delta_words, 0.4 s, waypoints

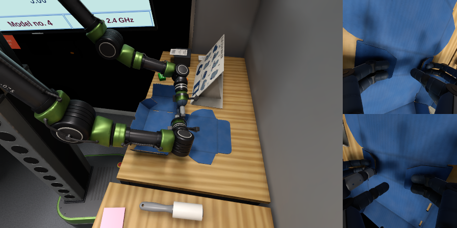R 29 721 547, -2 88 47, 5 47 -88, 41, tips 0 -29 129, 12 29 131, -12 28 130. L 52 723 620, 2 88 -47, 5 -47 -88, 40, tips 0 29 129, 12 -28 130, -12 -29 130. Base. Camera 750, 0 73 68, 100 0 0

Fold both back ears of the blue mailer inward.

R left 1 up 14 near 14 tipnear 6 cw 3 tipleft 1 close 13t500508500i500492499m500492500 L right 1 up 14 away 13 tipaway 6 cw 3 tipleft 1 close 12t500493500i500508500m500506500 B500500500
